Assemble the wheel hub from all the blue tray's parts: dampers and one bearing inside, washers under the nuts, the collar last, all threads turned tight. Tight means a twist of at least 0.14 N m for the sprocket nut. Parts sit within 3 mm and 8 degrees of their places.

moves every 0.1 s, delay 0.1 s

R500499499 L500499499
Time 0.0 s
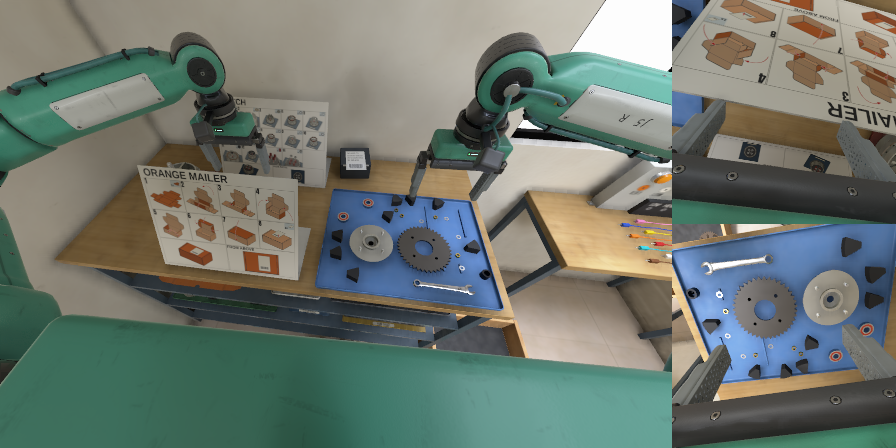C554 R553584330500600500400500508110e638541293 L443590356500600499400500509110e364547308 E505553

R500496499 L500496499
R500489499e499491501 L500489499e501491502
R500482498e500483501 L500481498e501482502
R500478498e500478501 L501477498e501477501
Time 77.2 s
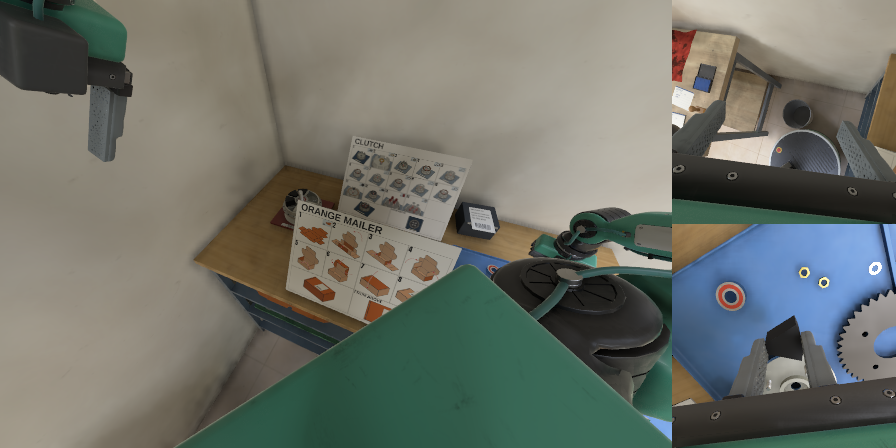C549 R636642328500600500579500439034e646530255 L435526288444580479525540588110e399472234 E470549

R446489530499485501500e504508536
R445496532500485500500e504514544
R443499531500485500500e503519548
R443499530500485500500e501522549
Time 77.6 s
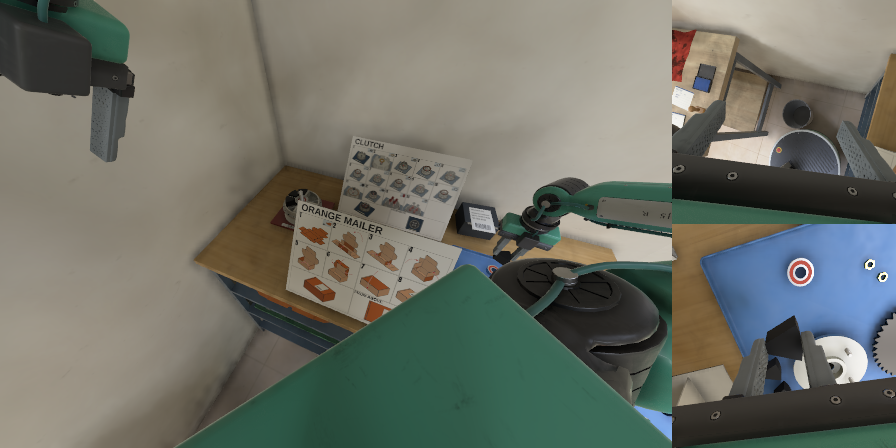C549 R612635342500600500591499459034e648535272 L435527288444580479525541588110e399472234 E470549

R443499530500484500500
R444499530501484500500
R444499530501485501500
R444499530500485501500
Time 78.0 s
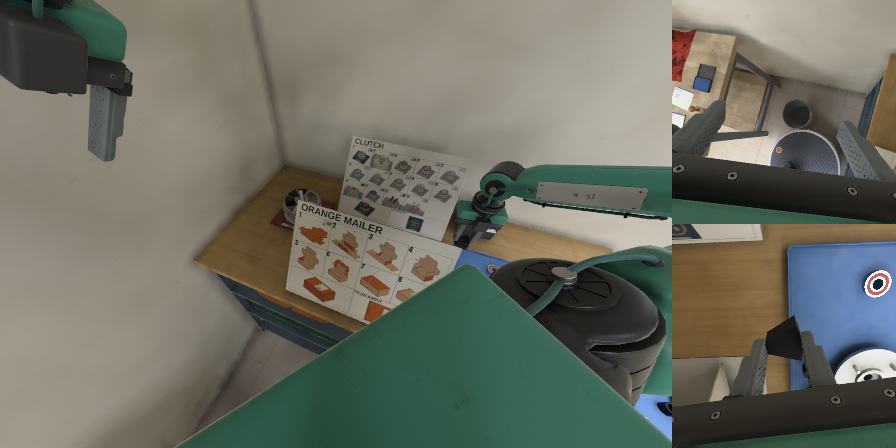C549 R591635354501600500598499478034e646542290 L435526287444580479525540588110e399472234 E470549

R445499530500485500500
R444499530501485500500
R444499530501485500500
R444499530500485500500
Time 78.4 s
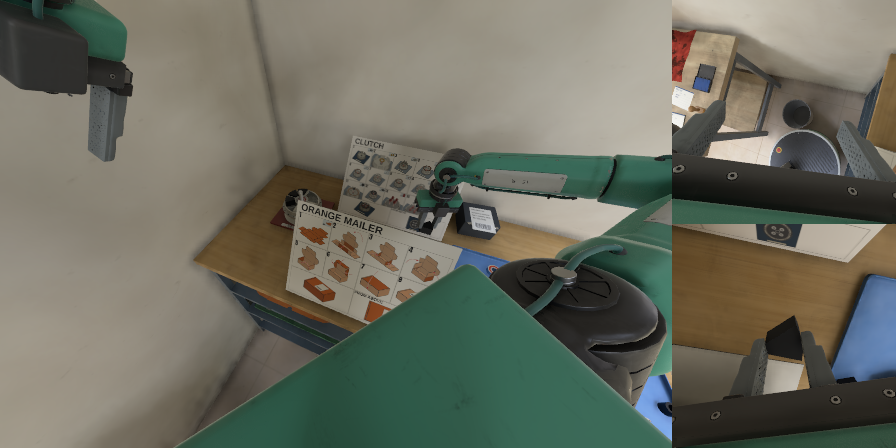C549 R567635367500600500600500501034e638555313 L435526287444580479525540588110e399472233 E470549

R444499530500485500500e461525550
R444499530501485500500
R444498530501485500500
R445499529500485500500
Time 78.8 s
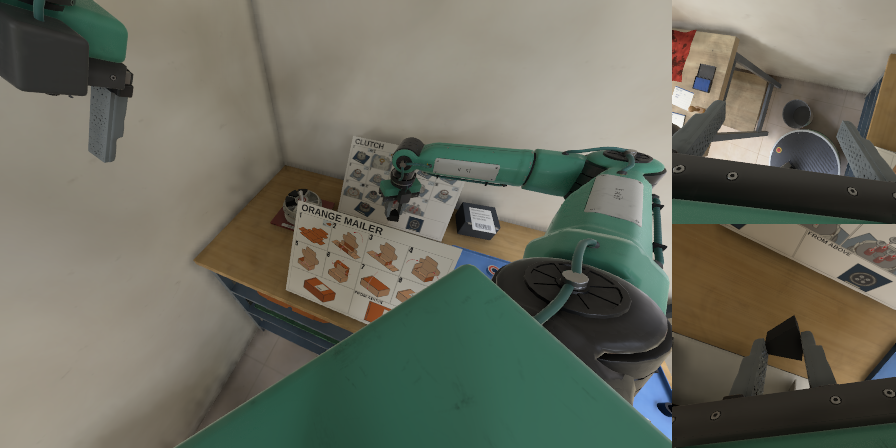C549 R543635381500600500597500523034e622566334 L435527287444580479525540588110e399472233 E470549

R445499530501485501500
R445499530501485501500
R445499530501485500500
R444498530501485500500e440506528
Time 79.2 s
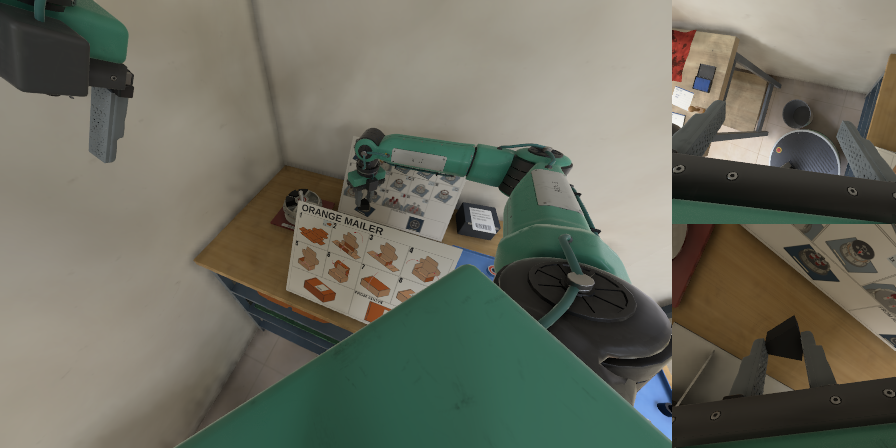C549 R519636394500600499590500544034e601574349 L435527287444580479525540588110e400472233 E470549

R444498530501485500500
R444498530501485500500
R445499530501487500500
R446500530501489500500
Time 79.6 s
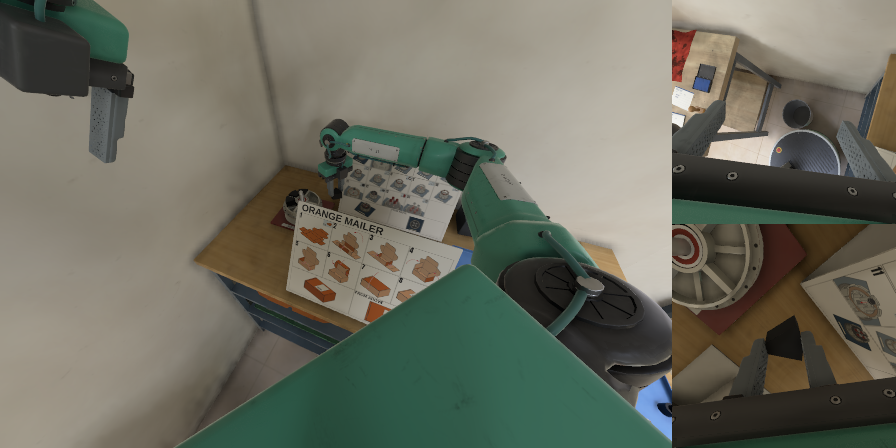C549 R495635407500600499577500563034e575576359 L435527287444580479525540588110e400472233 E470549

R453506526501493501500
R462514521501496501500
R479518512
R494516504
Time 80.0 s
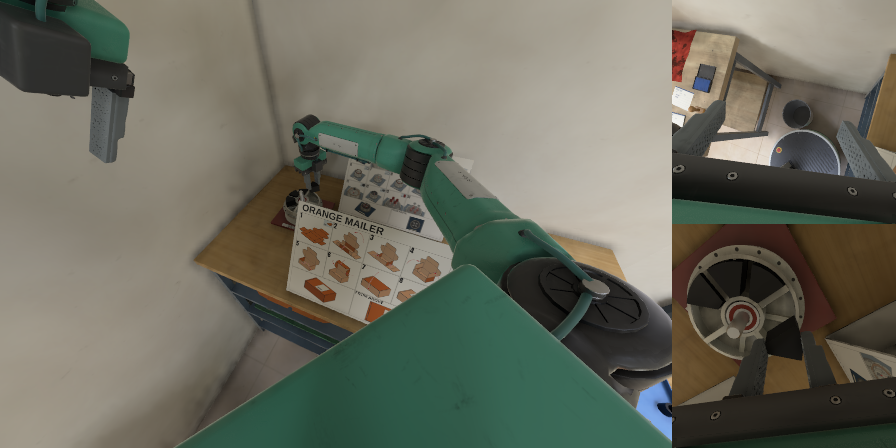C549 R475638418500600499569501572034e550577362 L436527287444580479525540588110e401472233 E470549

R502510500
hold
hold
hold
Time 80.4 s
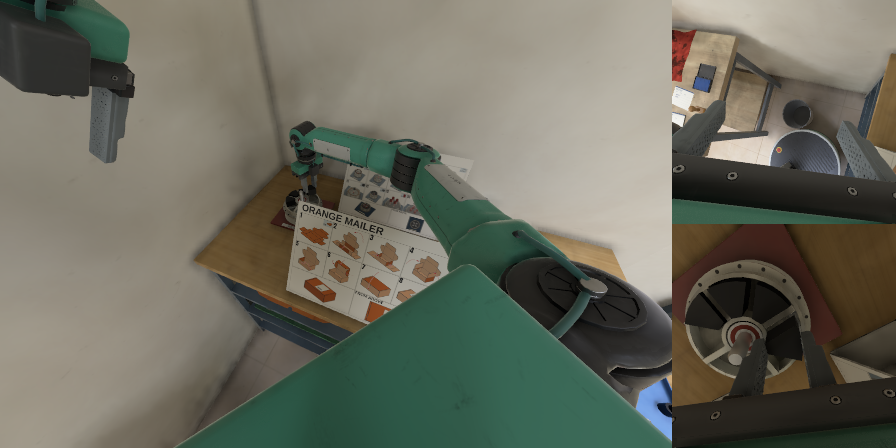C549 R473643420500600500569501572034e546579362 L436527287444580479525540588110e400472233 E470549

hold
hold
R501498497
hold
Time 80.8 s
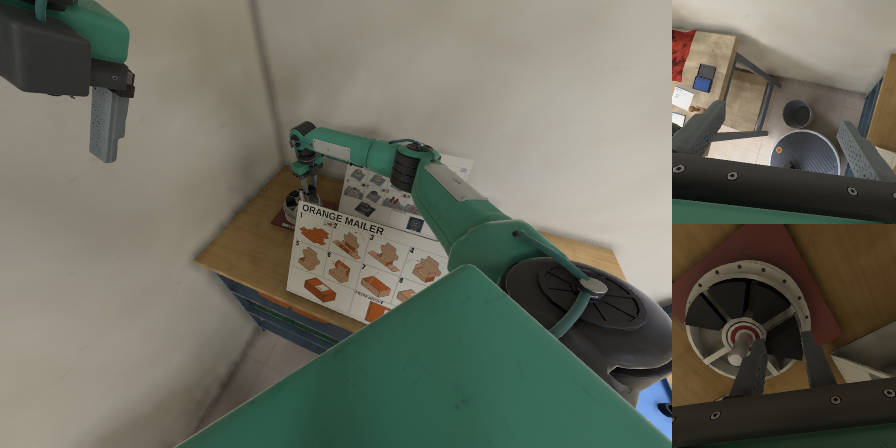C549 R473643420500600500569501572034e547579362 L436527287444580479525541588110e400472233 E470549

R500499497
hold
hold
R500498499
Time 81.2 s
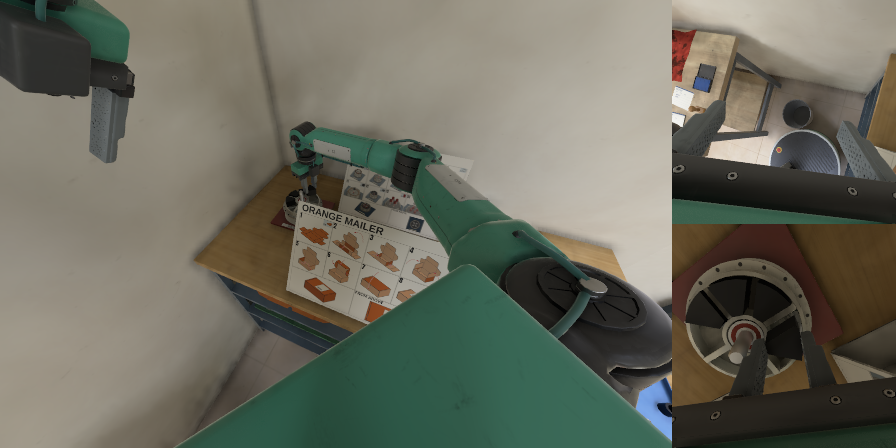C549 R473643419500600500569501572034e547579362 L436527287444580479525540588110e400472233 E470549

R500500499
R500503500
R500507500
R499509500
R499510499
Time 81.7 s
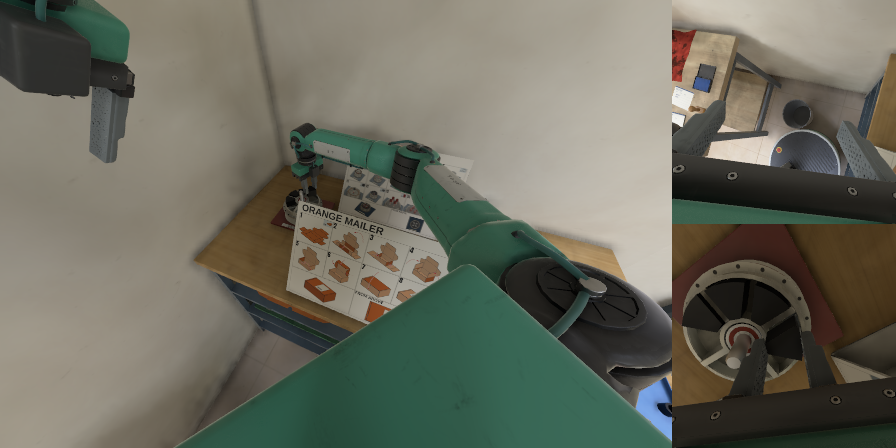C549 R473646420500600499569501572034e545580361 L436527287444580479525540588110e400472233 E470549

R499509499
R499506499
hold
R499500499501499500500
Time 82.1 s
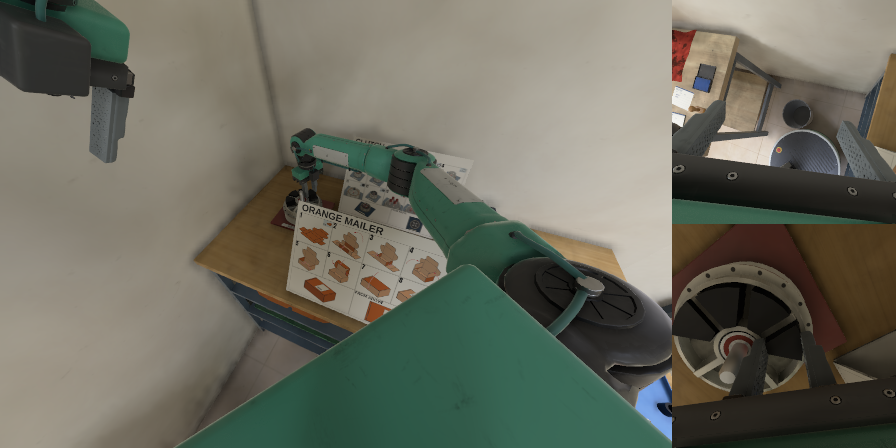C549 R473649420500600500569500572034e544582361 L436527287444580479525540588110e400472233 E470549

hold
hold
R500499499500500500500
hold
hold
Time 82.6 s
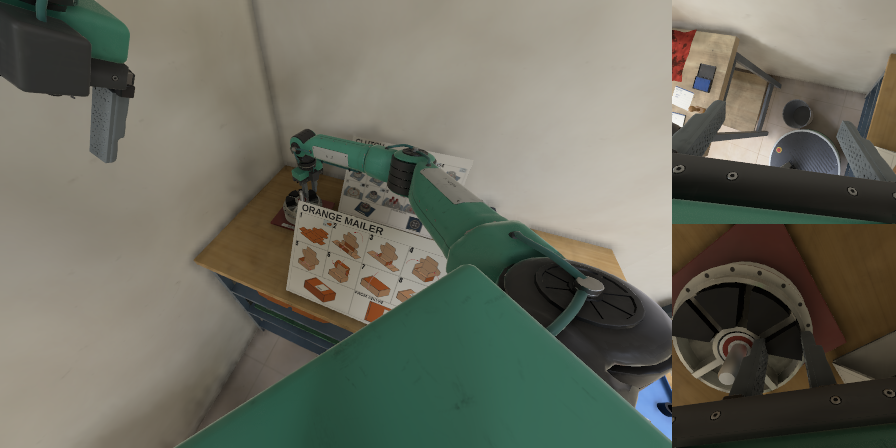C549 R473650420500600500569500572034e544582361 L436527287444580479525540588110e400472233 E470549

hold
hold
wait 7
R500499498500500500510
R499498498500500500508
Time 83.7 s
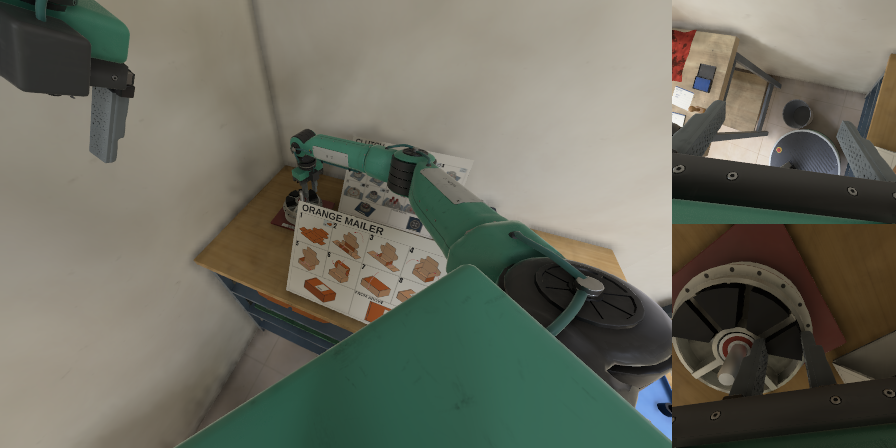C549 R473650420500600500569500572038e544582361 L436527287444580479525540588110e400472233 E470549

R498498498
hold
hold
R500493499
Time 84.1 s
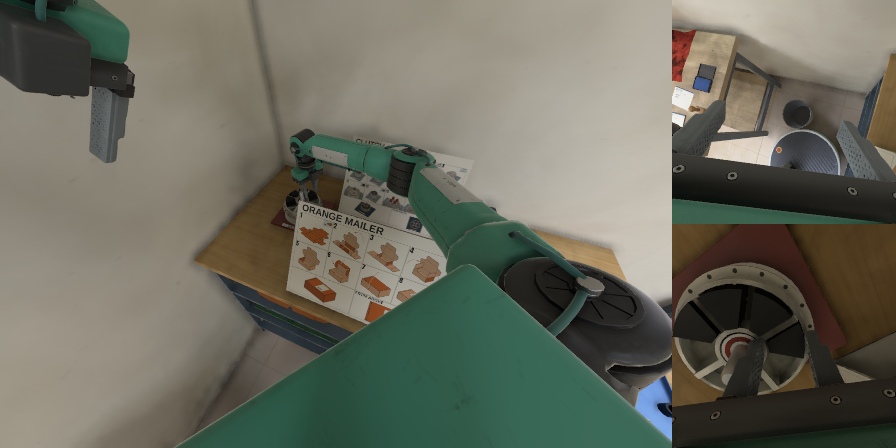C549 R472649420500600500569500572041e544582361 L436527287444580479525540588110e400472233 E470549

R501484498
R504471497
R510461494
R528469487500498501500
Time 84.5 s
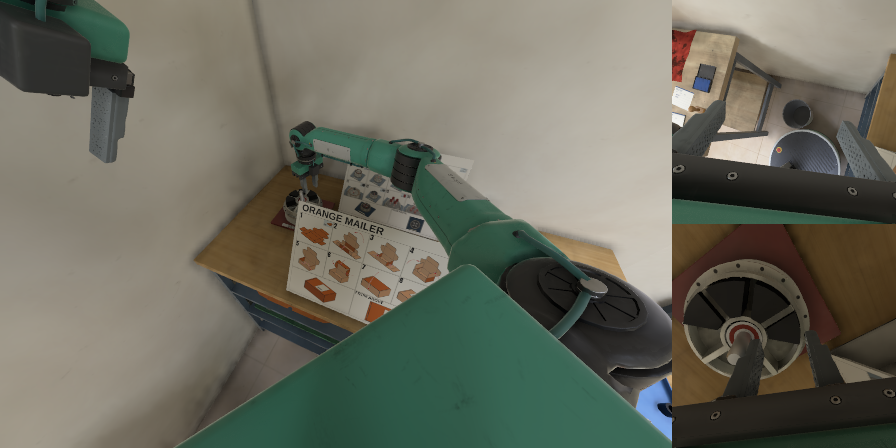C549 R474639419500600500569500572042e549577362 L436527287444580479525540588110e401472233 E470549

R547485479500497500500
R558496476499497500500
R559499475499496500500
R559500474499496500500
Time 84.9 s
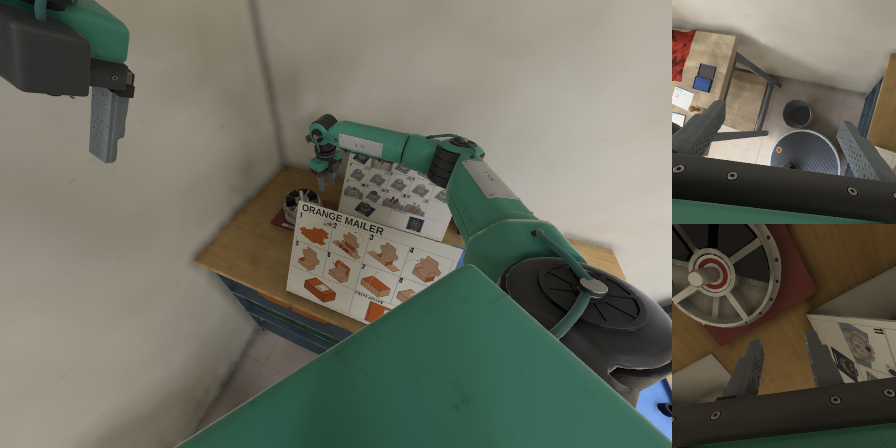C549 R493635412500600500566500575042e568576361 L436527287444580479525540588110e400472233 E470549

R558499474499496500500
R558500474499496500500
R558500474500497500500
R558500475500497499500
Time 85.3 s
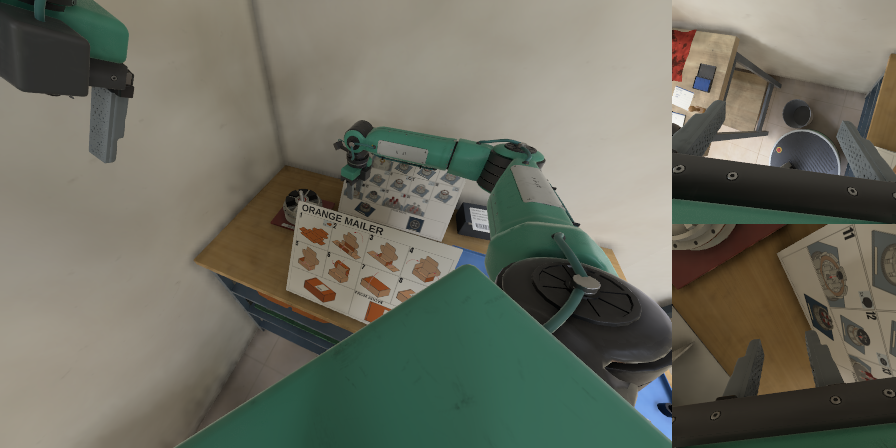C549 R521635400499600501561500579042e600573350 L435527287444580479525541588110e400472233 E470549

R559499475499496499500
R558499475499496500500
R557499475499496500500
R553499476
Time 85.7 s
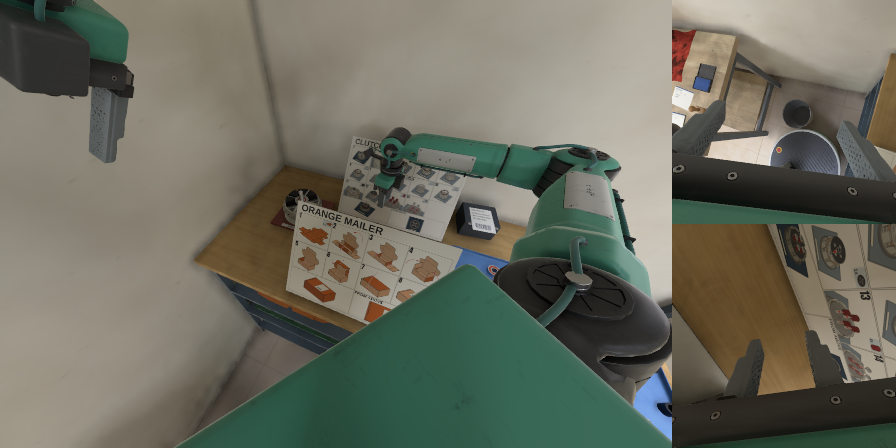C549 R543635392500600500557500582042e616569339 L435527287444580479525541588110e400472233 E470549

R548498479500498500500
R535498484500498500500
R521499490
R509500495
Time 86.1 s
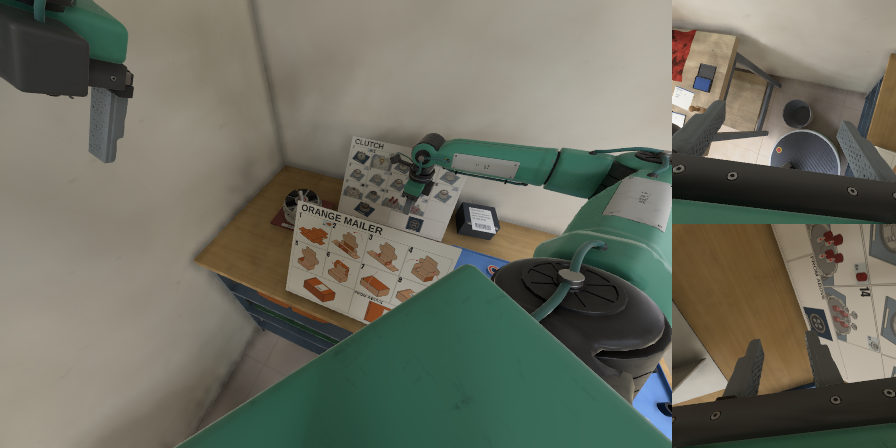C549 R561635384500600500554500584042e631561324 L435527287444580479525540588110e399472234 E470549

R503499498
hold
hold
hold
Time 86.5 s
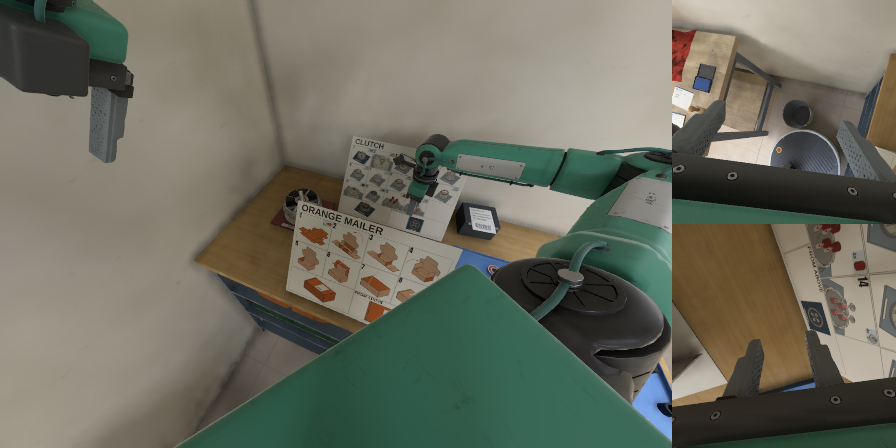C549 R563635384500600500554500584042e632561323 L435527287444580479525541588110e399472233 E470549

hold
B500500497
B500500486
B500500470
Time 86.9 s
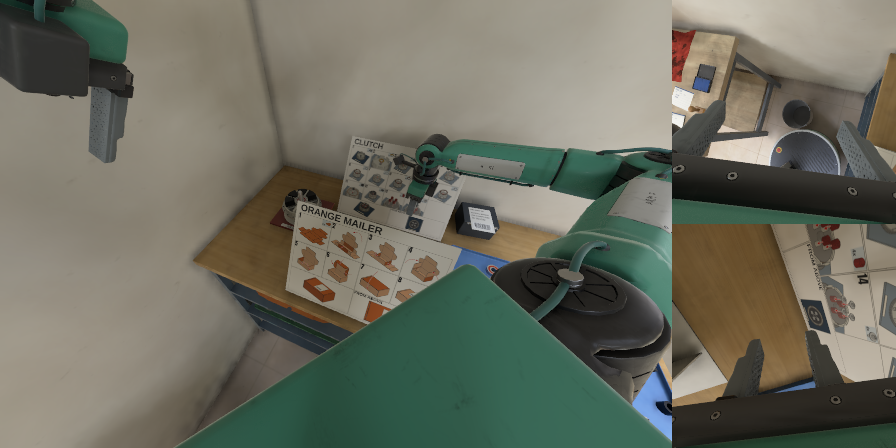C549 R562635384500600500554500584042e631561324 L435527287444580479525540588110e399472233 E470549

B500500454
B500500442
B500500434
B500500432
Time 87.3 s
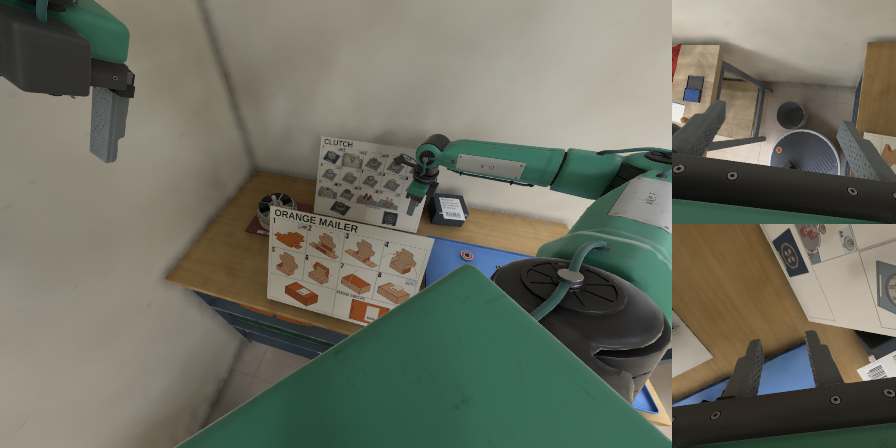C549 R563635384500600500554500584042e632561323 L435527287444580479525541588110e400472233 E470549

B500500434
R498498498 B500500440
B500500452
B500500467
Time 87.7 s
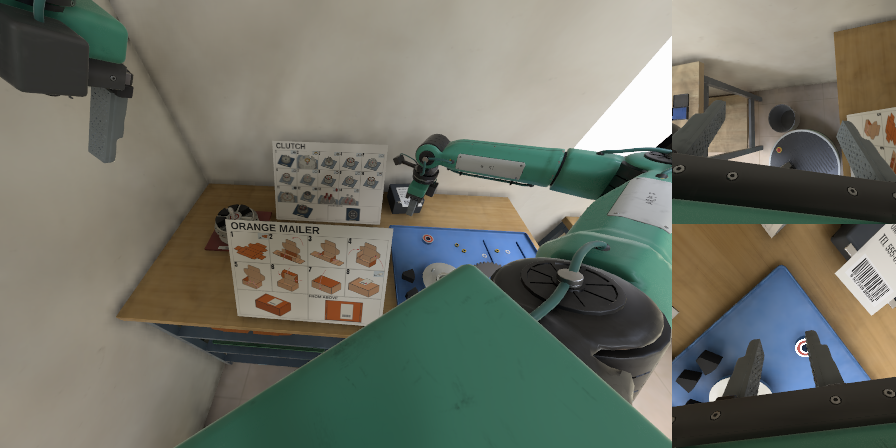C549 R562635384500600500554500584042e631561323 L435527287444580479525541588110e399472233 E470549

B500500484
hold
hold
hold
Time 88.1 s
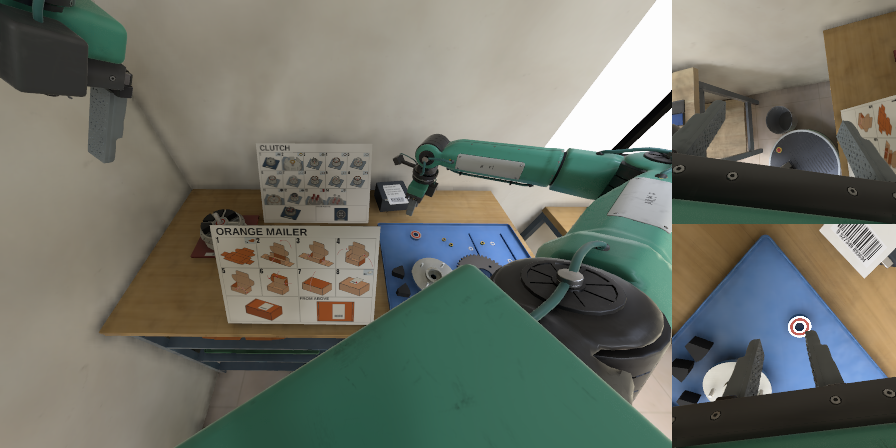C549 R562635384500600500554500584042e631561323 L435527287444580479525541588110e399472233 E470549

hold
hold
R507499496
R515499492500501500500
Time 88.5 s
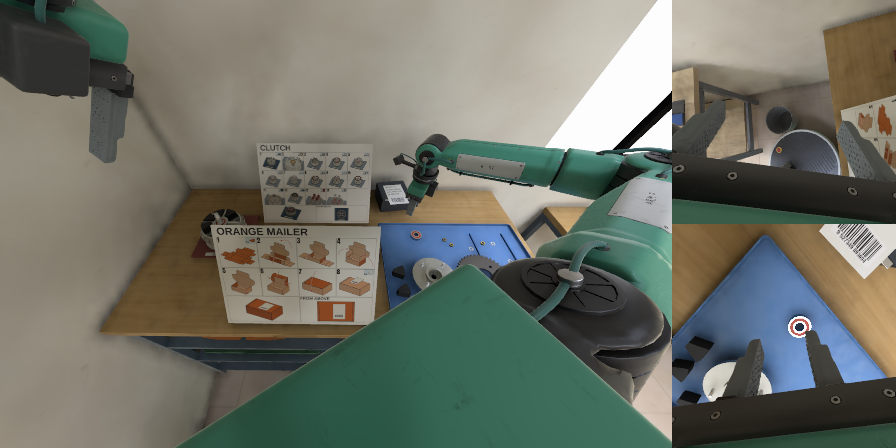C549 R563635383500600500554500584042e632561322 L435527287444580479525541588110e399472233 E470549

R529498485500504500500
R543498480500507500500
R553498475500511500500
R557499474500513500500
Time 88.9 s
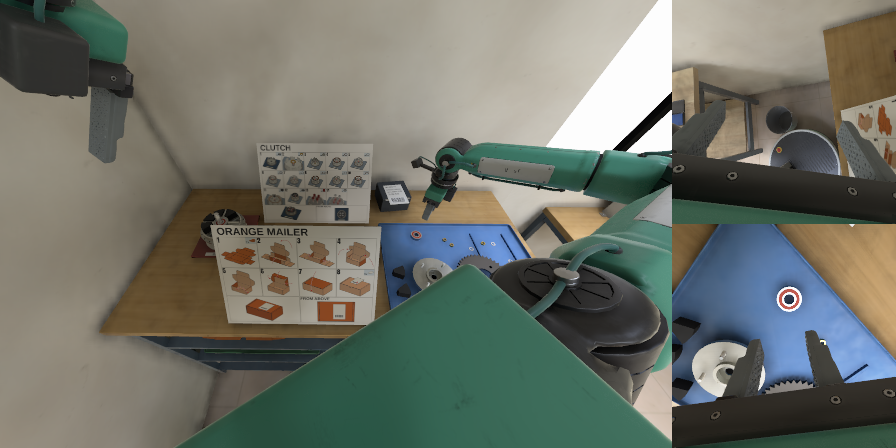C549 R577635377500600500560500580042e638556314 L435527287444580479525541588110e400472233 E470549

R558500474500514500500
R558501474500514500500e513478458
R558504473500514500500e510481460
R558506474500514500500e507482464
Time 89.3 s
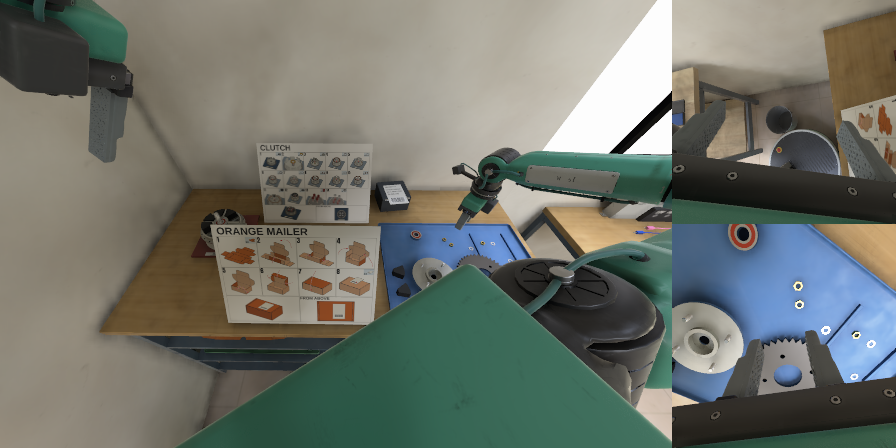C549 R605636366499600500577500563042e646542291 L435526287444580479525541588110e399472234 E470549

R558507474500514499500e505483467
R559508473500514499500e503486470
R558507474500514500500e502489473
R558507474500514500500e501491477
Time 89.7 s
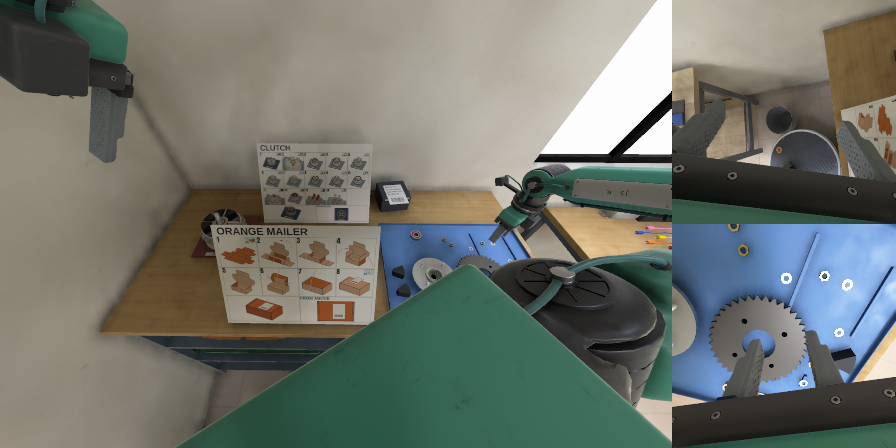C549 R631640355500600500589500546042e647536277 L435527287444580479525541588110e399472234 E470549

R556511475500514499500e501496482
R554517475500514499500e501500488
R544527480500511500500e502508498
R531533485500507500500e502512508
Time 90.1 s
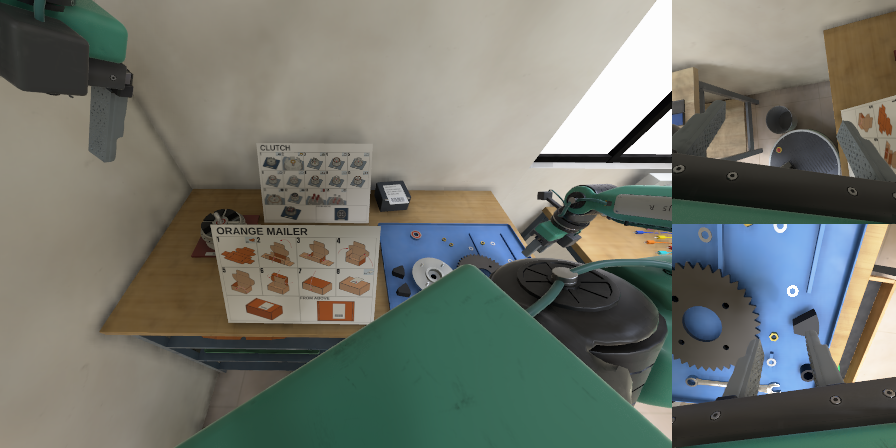C549 R651646347500600500596500529042e648535272 L435527288444580479525540588110e399472234 E470549

R516530492500504499500e501511511
R506520497e501510510
R500509498e500504507
Re500501503
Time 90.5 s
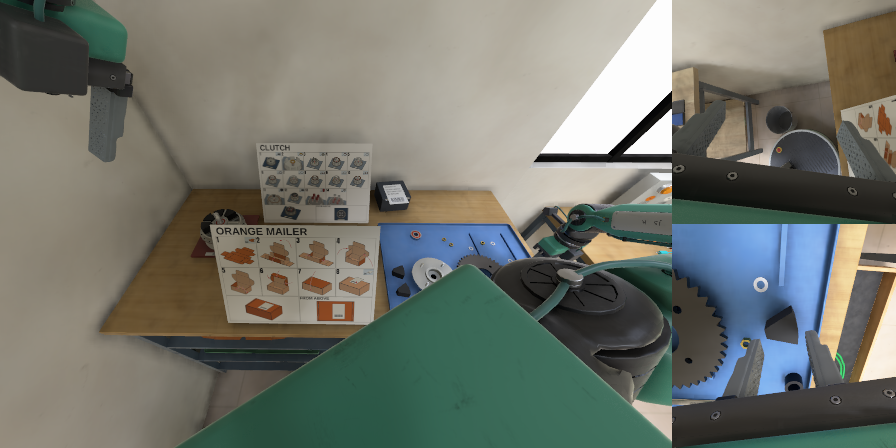C549 R657658344500600500597500524042e648540274 L435527288444580479525541588110e399472234 E470549

hold
hold
R500499499
hold
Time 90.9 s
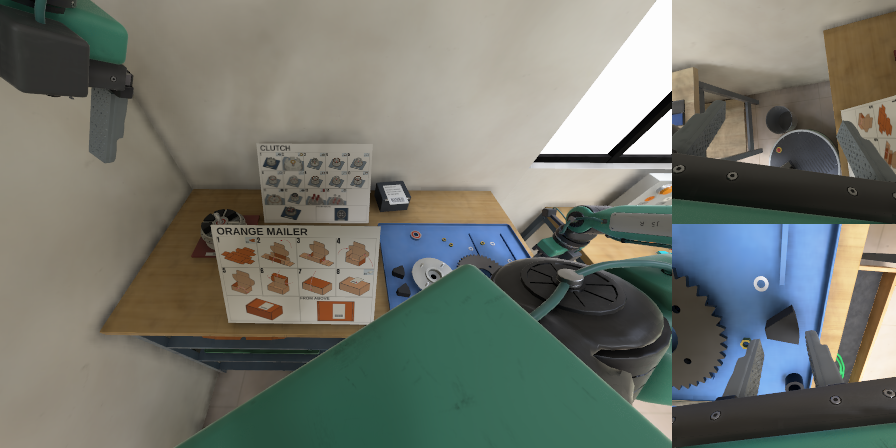C549 R657658344500600500597500524042e648540275 L435527287444580479525540588110e399472234 E470549

R500499500
R501499500
hold
hold
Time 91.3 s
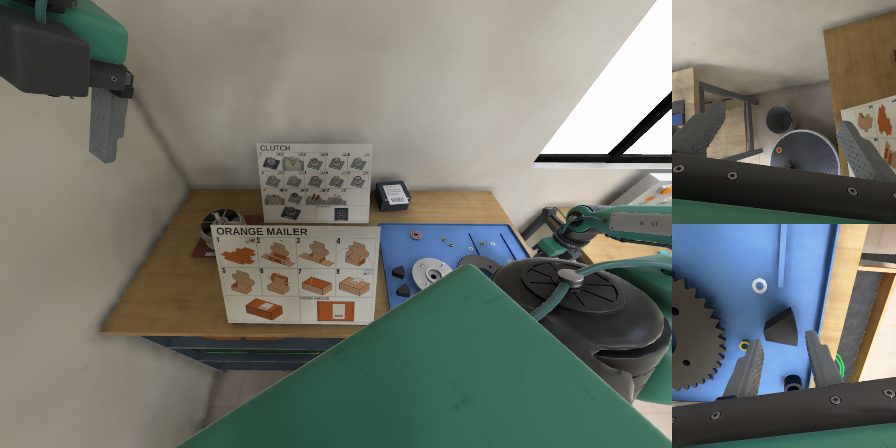C549 R658658344500600500597500524042e648540275 L435527287444580479525541588110e399472234 E470549

hold
R498502499500500500505
R497506499
R497510499500499500500
R498512499
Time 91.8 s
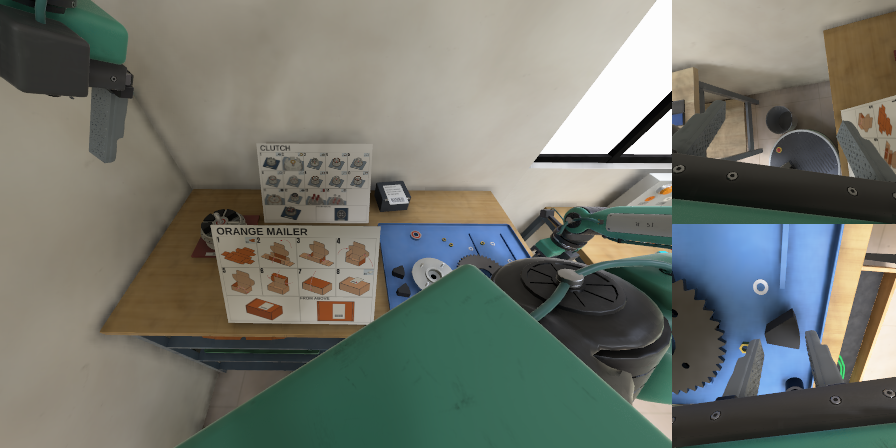C549 R657660344500600500597500524042e648541277 L435527288444580479525540588110e399472234 E470549

R498510499
R499506499
hold
R500500499
